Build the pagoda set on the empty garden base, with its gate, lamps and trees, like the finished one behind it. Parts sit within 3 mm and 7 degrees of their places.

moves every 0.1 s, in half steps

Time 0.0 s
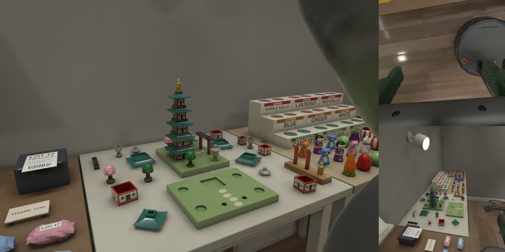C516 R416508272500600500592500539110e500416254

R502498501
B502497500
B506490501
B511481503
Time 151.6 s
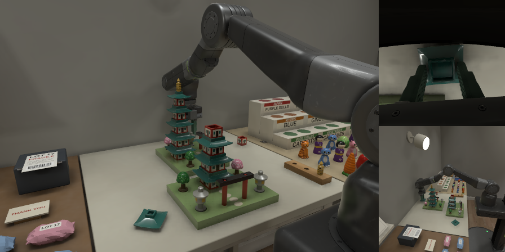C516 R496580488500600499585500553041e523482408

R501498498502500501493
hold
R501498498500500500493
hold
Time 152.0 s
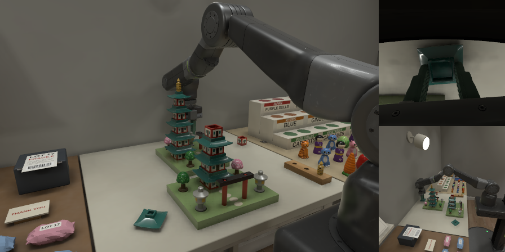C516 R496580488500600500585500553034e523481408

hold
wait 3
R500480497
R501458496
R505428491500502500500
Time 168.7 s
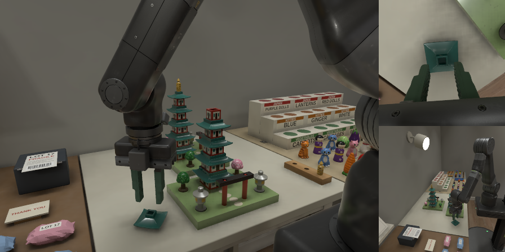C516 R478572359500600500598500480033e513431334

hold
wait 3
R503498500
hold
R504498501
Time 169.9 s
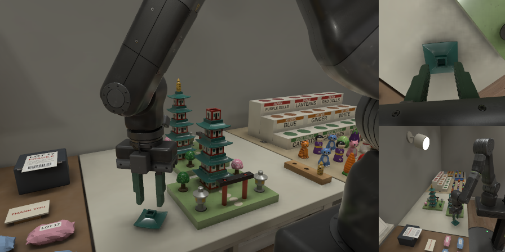C516 R478573358500600500598500479033e512432334

R500540500
R500536500499500502500
R503520500
hold
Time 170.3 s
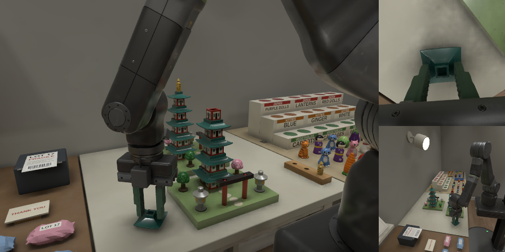C516 R478580359500600500598500479033e506437336

R503498500
R501500498500500500493
hold
hold
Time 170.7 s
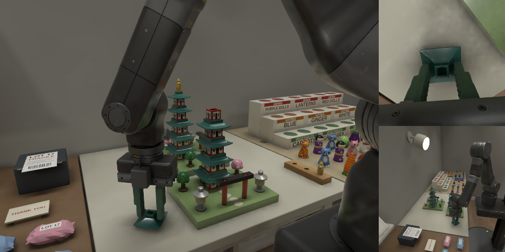C516 R478580358500600500598500479026e506437336

hold
R503498500500500500493
hold
R502498501500500500493
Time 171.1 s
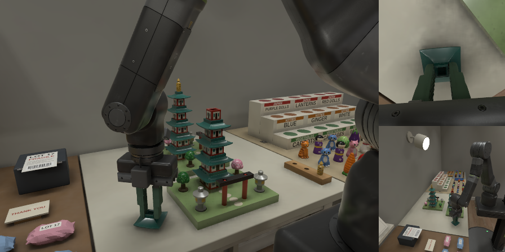C516 R478580358500600500598500479019e506437336

hold
R502498501500500500493
R503500500500500500504
hold
R501498498
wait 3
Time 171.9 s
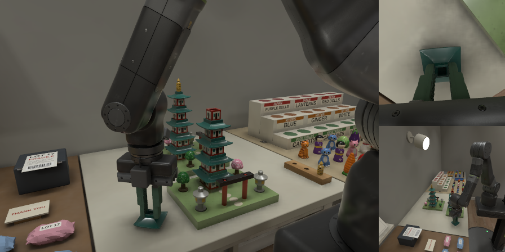C516 R478580358500600500598500479018e506437336

R503484502500498500500
R505464504500496500500
R511438506500490500500
R519420512500484500500
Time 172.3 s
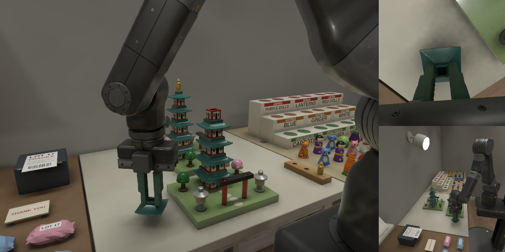C516 R479573359500600500599500483018e513432335

R525408520500480500500
R529404525500478500500
R533404529500474500500
R536406531500472500500
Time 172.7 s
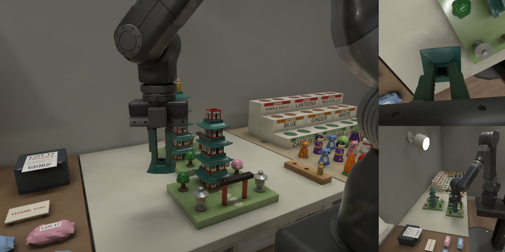C516 R485551365500600500600500503018e532421333

R541410535500472500500
R543412539501472498500
R548416543501472498500
R553422546501472498500
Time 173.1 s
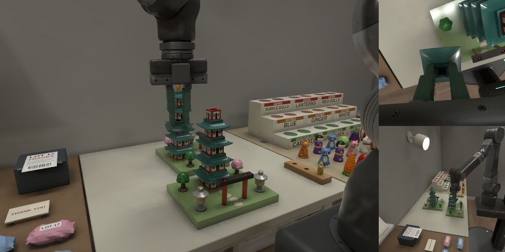C516 R495532374500600500597500524018e550416330

R559430551500472500500
R562442557500474500500
R565462559501478498500
R562482557501482498500
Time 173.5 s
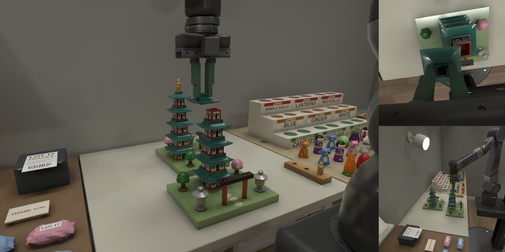C516 R506522384500600500592500539018e561414328

R548502543501488498500
R527516527501492498500
R511516511
hold
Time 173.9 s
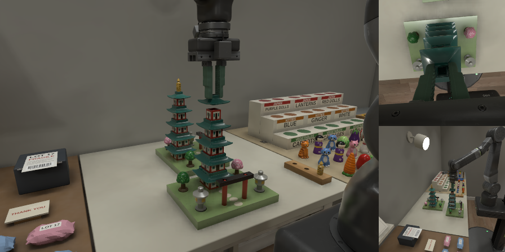C516 R513524391501600500589499546018e561414330

hold
hold
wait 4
R500508500
R500516500
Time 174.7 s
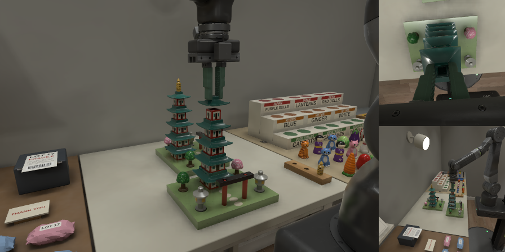C516 R513525391500600500589499545018e560414330

R501518498
R501514498499500502513
R501508498
hold
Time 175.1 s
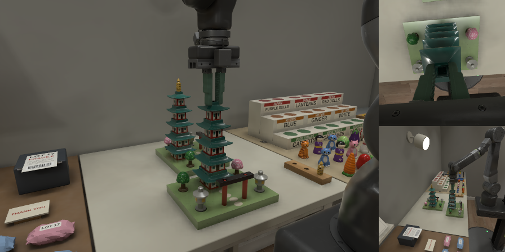C516 R513527391500600500589500545019e559414332

hold
hold
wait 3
R502482501
R504468501500500500497
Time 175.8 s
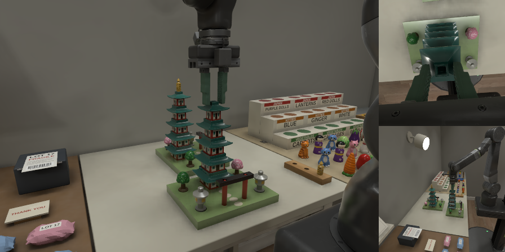C516 R513527391500600500589500545031e560414331

R524466501
R549476506
R575498511
R591520513
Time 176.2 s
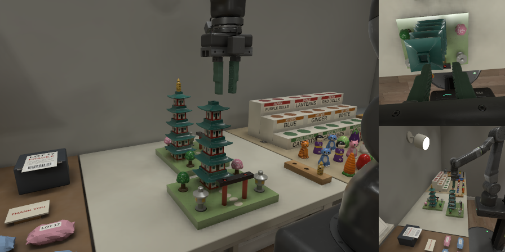C516 R523522392500600500589501545028e566413327

R598536514
R600542515
R597546516
R597548516
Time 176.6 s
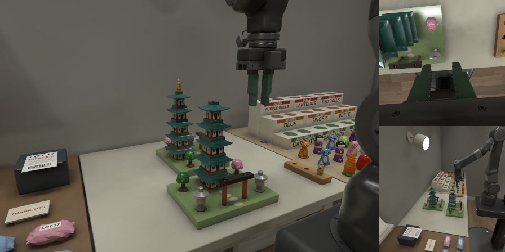C516 R544530395499600499589501545028e568413328

R596550514
R596552514
R593554515
R593556515
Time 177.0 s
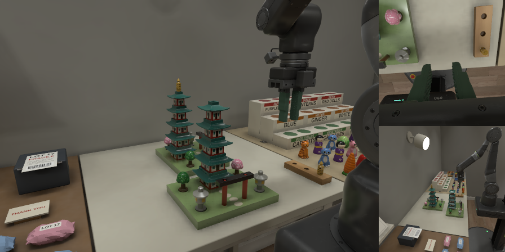C516 R564541398499600499589501545028e567414337

R591560513
R590562512
R580564512
R568566510502500497500
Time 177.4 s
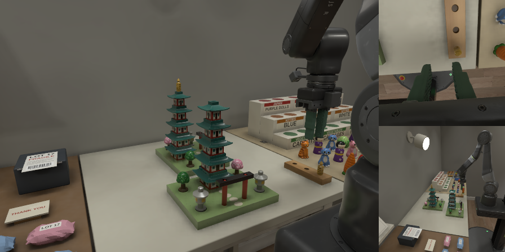C516 R580553401499600499589501545028e570418353

R545556507
R523542503
R507522501
hold
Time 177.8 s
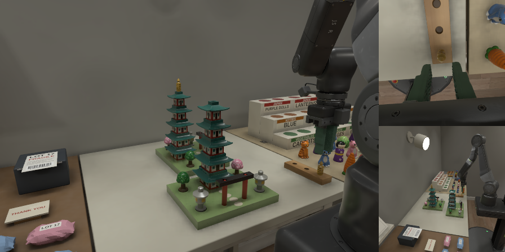C516 R589564402500600500589500545028e572422364

hold
hold
hold
R498514499
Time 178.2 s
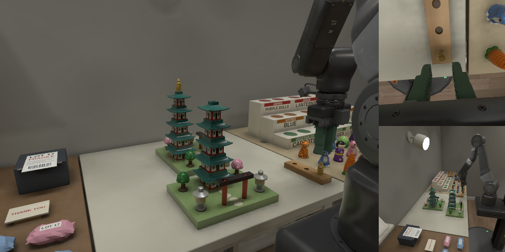C516 R589564402500600500589499545028e572422364

R498528499
R498546499499500502500
R498554499
R500550500
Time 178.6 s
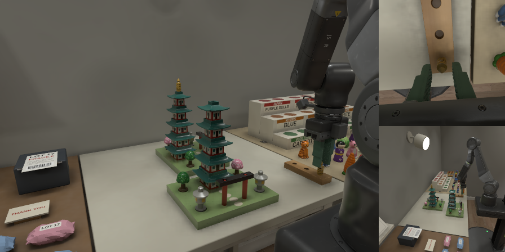C516 R589574402500600500589501545028e572427374

R501534498
R500518497
hold
hold
R500498500500500500493
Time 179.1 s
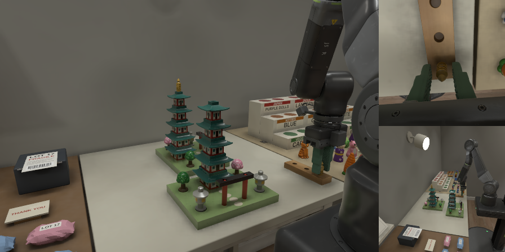C516 R589578402500600500589500545028e572431380

hold
hold
R500498497
R500498497501500498493
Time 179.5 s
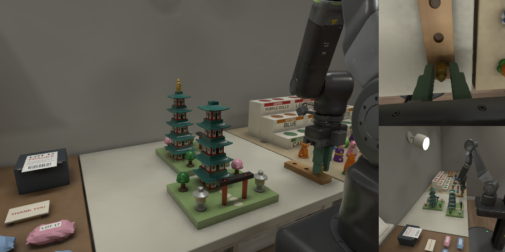C516 R589578402500600500589501545021e573430380

hold
R498500499500500500494
hold
hold
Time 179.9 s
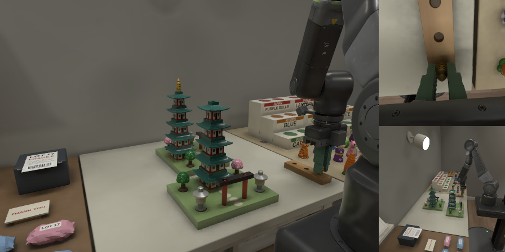C516 R589577402500600500589500545014e572430380

hold
R498486499
R496470499
R481454495
R463446492
